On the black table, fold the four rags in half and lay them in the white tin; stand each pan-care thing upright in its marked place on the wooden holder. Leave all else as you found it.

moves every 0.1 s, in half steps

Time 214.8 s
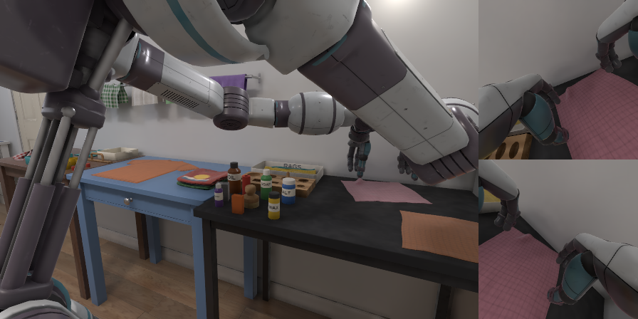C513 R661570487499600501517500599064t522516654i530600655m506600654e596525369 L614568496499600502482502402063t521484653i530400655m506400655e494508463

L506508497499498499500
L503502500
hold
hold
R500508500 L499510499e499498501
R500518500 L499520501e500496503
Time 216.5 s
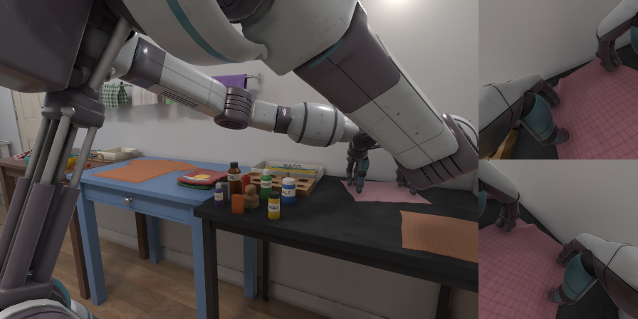C513 R661584487500600501516499599064t522516654i530600655m506600654e593528370 L614584496501600502483502402063t521484653i530400655m506400655e496507461

R500502500 L500502500
R500504500 L500504500
R500506500 L500506500
R500506500 L500506500
R500506500 L500506500
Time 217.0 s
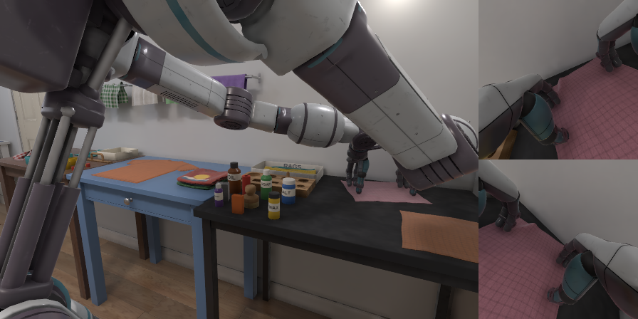C513 R661585487500600501516499599064t522516654i530600655m506600654e593528370 L614584496501600502483502402063t521484653i530400655m506400655e496508460

R500506500
R501506501 Lt500501500m499499500
R501506501
R500508500
hold
Rt500501500
hold
Lt500502500
Lm500499500
Rt500502500i500498500m500498500 Lt500499500i500502500m500502500
Rt500505500i500495500m500495500 Lt500495500i500505500m500505500
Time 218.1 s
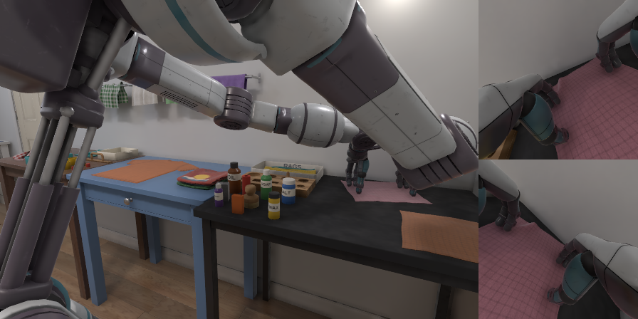C513 R661585487500600501516499599064t521515653i530600655m506600654e593528371 L614585496501600501483501402063t521484653i530400655m505400655e496508460

R503506500 L500504500
Ri500495500m500495500 Li500505500m500505500
Rt500505500i500495500m500495500 Lt500496500i500506500m500505500
R500504500i500495500m500495500 Lt500496500i500506500m500505500
Rt500505500i500494500m500495500 L500506503t500495500i500506500m500506500
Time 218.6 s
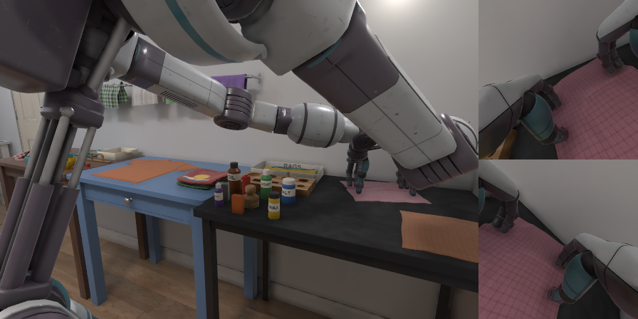C513 R661585487500600501516499599055t522518654i530592655m506594654e593528371 L614585495501600501483501402053t521482653i530409655m506407655e496508460

R500506500t500505500i500494500m500495500 Li500506500m500506500
Rt500505500i500494500m500495500 L500504503t501494500i500506500m500506500
Rt500506500i500494500m500495500 Li500506500m500506500
Ri500494500m500495500 Lt500494500i500507500m500506500
Rt500507499i500494500m500495500 L500506503t500493500i500507500m500506500
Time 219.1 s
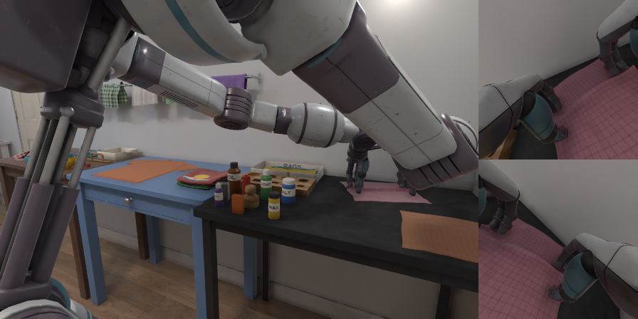C513 R661585487500600501516499599044t521521654i530584655m506587654e593528370 L614584495501600501483501402042t521479654i530418655m506416655e496508460

Rt500508499i500493499m500495500 Lt500493500i500507500m500506500
Rt500507499i500493499m500495500 Lt500492499i500507499m500506499
Rt500505500i500493499m500495500 L500506503t500491499i500508499m500506499
Rt500505500i500495500m500495500 Lt500491500i500507500m500505500
Rt500505500i500496500m500495500 L500504503t501492500i500505500m500504500
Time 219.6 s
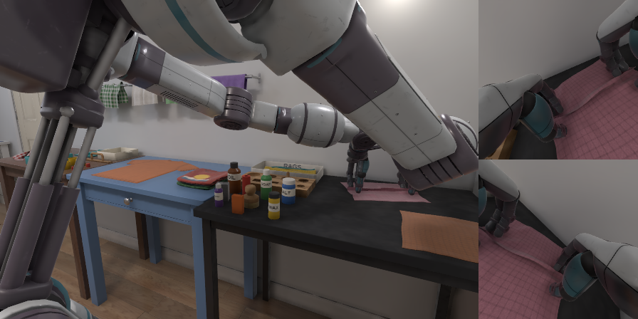C513 R661585487500600501516499599030t521528653i530576654m506580655e593528370 L614584495501600501483501402028t521474654i530427655m506425654e496508460

R501508501t500506500i500496500m500495500 Lt501491500i500506500m500504501
Rt500507500i500495500m500494500 Lt501490499i500507499m500505500
R501506501t500503500i500495500m500494500 L500506503t500490499i500507500m500505500
Rt500503499i500495500m500494500 Lt500491499i500506499m500506499
Ri500494500m500494500 Lt500497500i500505499m500505500
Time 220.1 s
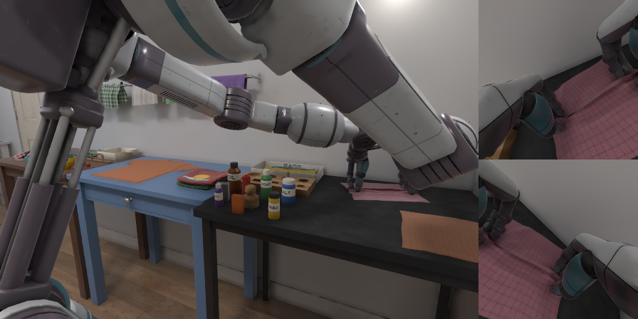C513 R661585487500600501516499599021t522529654i530569655m506572655e593528371 L614584495501600501483501402008t521463654i530436655m506433654e496508460

Ri500494500m500494499 Lm500505500
Ri500494500m500494500 Lt500501500m500505500
R500506497500500500500i500494499m500494499 Lt500494499i500502499m500501499
Rm500494500 Lt501490498i500504498m501501498
Rt500504500m500499499 Lt501488497i500505498m501502498
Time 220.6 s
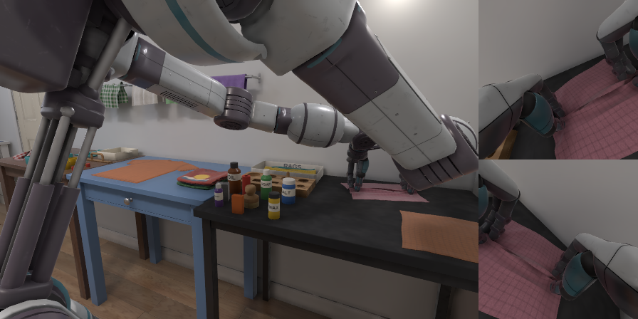C513 R661585487500600502516498599010t522532653i530561654m506564655e593528370 L614584496501600501483502402002t521460653i530439654m506437654e496508460

R501506499t500509499i500496499m500498499
Rt500512498i500494498m500497498 Lt501492498
Lm500501500
R501506501t500508498
Rm500498500
Li499506498
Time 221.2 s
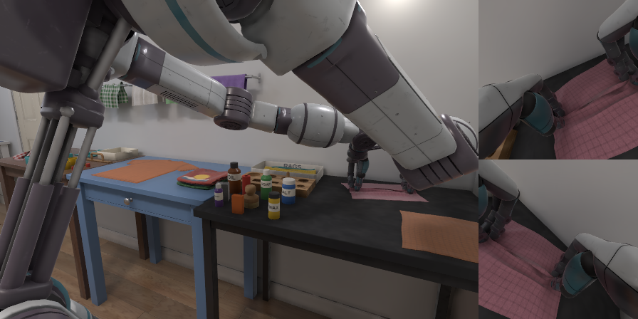C513 R661585487500600501516499599001t522538653i530558653m506561653e593528370 L614585496501600502483502402000t521458653i531439654m506438654e496508460

Rt500507499 L501506501
hold
Rt500508499
Rm500499500 L499506501
Rt500508498m500498500
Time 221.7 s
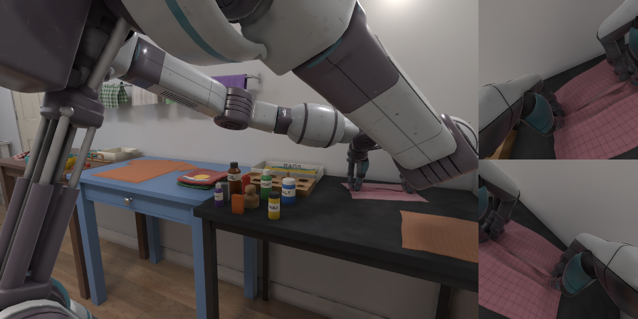C513 R661585487500600501516499599000t522539653i530558654m506559653e593528370 L614585496501600502483502402000t521457653i530439654m506438654e496508460

hold
Rt500509498
hold
Rt500511497i499495498m500499499 Lt501491498i499508497m500502499
Rt501516495i499491496m500497498 Lt502485496i499511496m500504499
Rt501518495i499490496m501496498 Lt502483495i499512495m500504498
Lm500504498
Lt502483495m500504498
Li499513495
hold
Lt502483495
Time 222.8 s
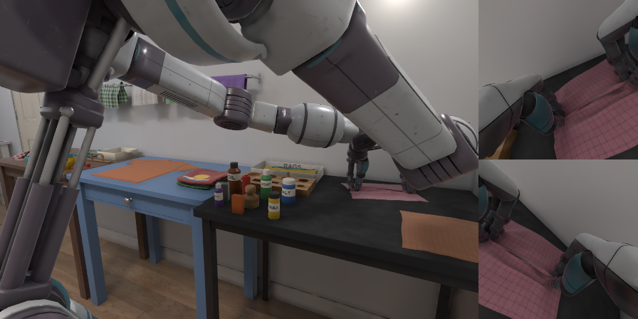C513 R661585487500600501516499599000t522540653i529559654m507557653e593528371 L614585496501600502483502402000t522456653i531439654m506440653e496508460

hold
Lm501504498
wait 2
R501502501 L500504503
R500498503 L501500501
R500492503 L501492501
R501484501 L500486503
R500478500 L500480503t502483494
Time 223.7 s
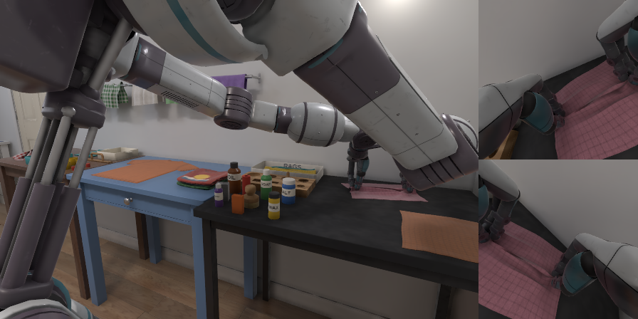C513 R661584487500600501516499599000t522541653i529559654m507557653e593528370 L615583496501600502483502402000t522456653i531440654m506440653e496507461

R499474501t502517495 L500476500
R500474500 L501474499
R500474500 L500476500499500501500
R499478501 L500480500
R500482503 L500484500
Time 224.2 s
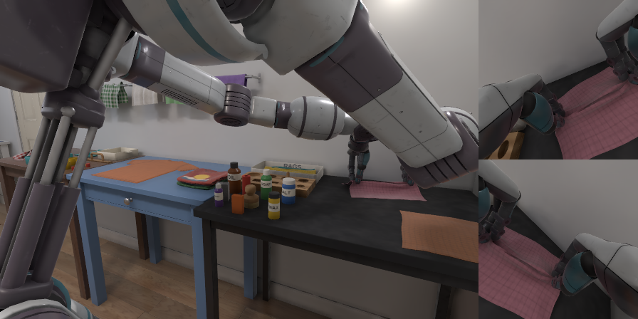C513 R661577487500600502516498599000t521541653i529559654m507556653e594527369 L615577496500600501483501402000t522456653i531440654m506440653e495505463

R500488503 L500488500
R500490500 L500490503
hold
L500498500
hold
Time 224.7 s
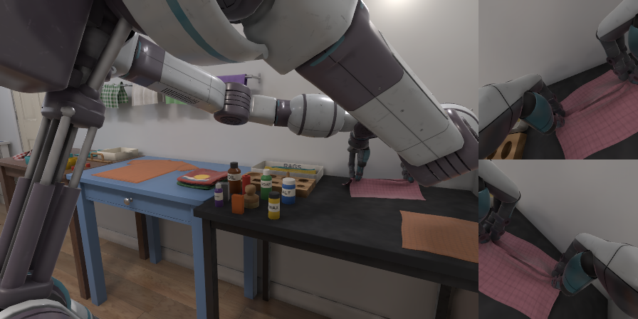C513 R661574487500600502516498599000t521541653i529559654m507556653e595526369 L615574496500600501483501402000t522456653i531440654m506440653e495504463

hold
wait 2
R499492499499500499500 L500492500
R499480499 L500480500
R496466499499502501500 L497466500499502501500
R493458496499504501500 L493458501499504501500e490474524
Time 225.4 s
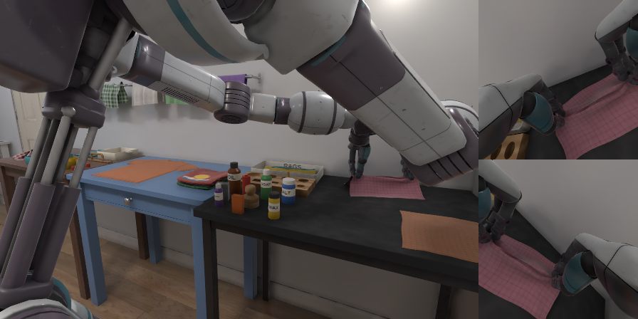C513 R660571487500600501517499599000t521541653i529559654m507556653e595525369 L615570496500600501482501402000t522456653i531440654m506440653e495503464

R486448494497504500500 L486448503499504501500e482456538
R479442493497506500500 L479440504499506501500e475452545
R467440493500510500500 L470440507497510500500e460462548
R458448492500512500500 L460448508497512500500e451476550
R448456493500512500500 L451456513499512501500e442484552
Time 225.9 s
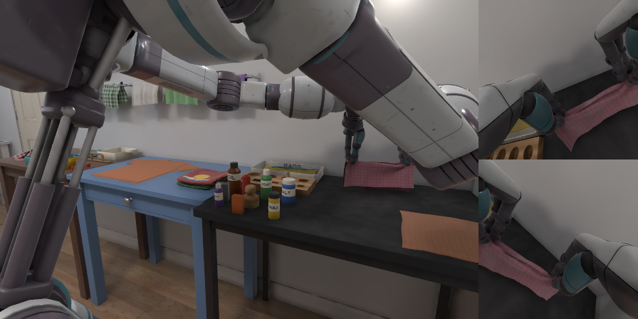C513 R653556486501600500524500597000t521541653i529559654m507556653e597526363 L608556497500600501475500403000t522456653i531440654m506440653e486493476

R441464494499512501500 L443464517499512501500e436488552
R435474500499512501500 L441472520499512501500e431492550
R434476504500512500500 L439474521497512500500e431492544
R431488507499510501500 L438486523497510500500e431496541
R432490511500508500500 L438492525499508501500e431500535
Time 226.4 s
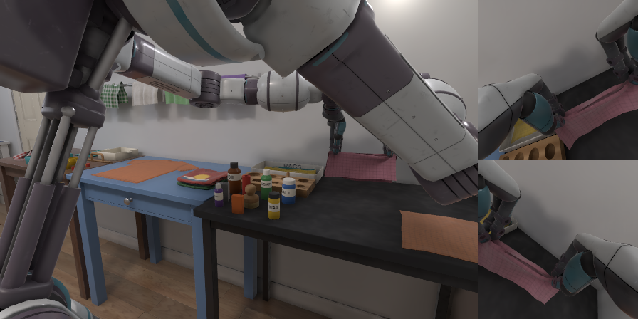C513 R636549486501600500534500594000t521541653i529559654m507556653e595531359 L593549502500600500465500406000t522456653i531440654m506440653e468491489

R432496514499506501500 L436496527499508501500e431514530
R434494516499506501500 L436494527499508501500
R434496518500506500500 L435496528500506500500
R432498520500506500500 L436498527500506500500
R434498518500506500500 L438498528
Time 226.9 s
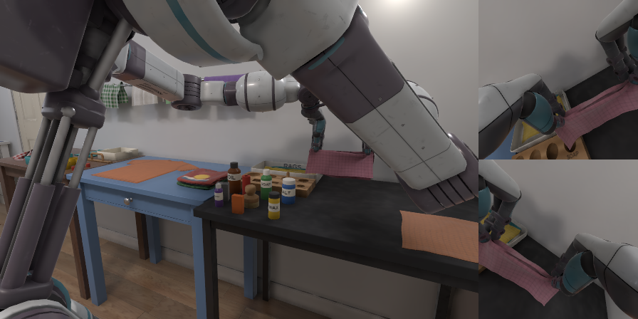C513 R618548490500600500539500592000t521541653i529559654m507556653e590536362 L576548509500600501459501409000t522456653i531440654m506440653e450493496

R435496520500506500500 L438498528499504501500e435494520
R435500523 L438498528499504501500e434492518
R435498523499504501500 L436498530499504501500e432492517
R434500524 L436500530e434496513
R436498527499502499500 L436500530500502500500e435496511
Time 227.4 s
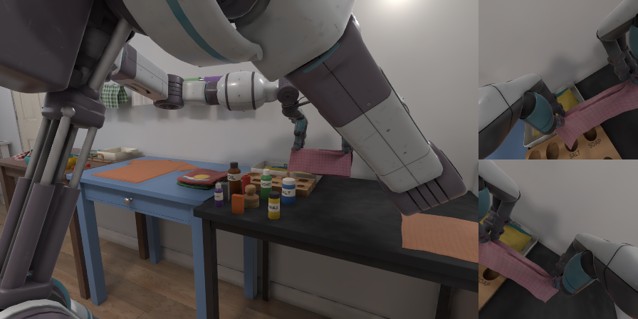C513 R601547496500600500543500590000t521541653i529559654m507556653e584540368 L559547517499600500456500410000t522456653i531440654m506440653e432492501

R438498528 L439498530e435496508
R438502528 L439502530e436496507
R436504530 L439504530e438496506
R438506528 L436508530e436498504
R439508530 L438508531e436498501
